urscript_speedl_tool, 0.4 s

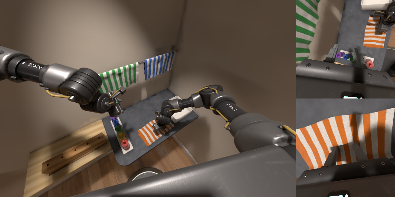R 80 757 346, -10 99 14, 82 0 58, 48. L -149 438 333, 16 82 55, 48 42 -77, 44. Base. Head -11 49. Camera 772, 0 75 66, 100 0 0

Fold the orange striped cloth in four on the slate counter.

speedl(in_tool([0.000, 0.000, 0.000, -0.01, 0.00, 0.00]), a=5) # right
rq_move(151) # right
speedl(in_tool([0.000, 0.000, 0.000, 0.00, 0.00, 0.00]), a=5) # left
rq_move(152) # left
set_base([0.000, 0.000, 0.000])
set_head([0.00, 0.00])
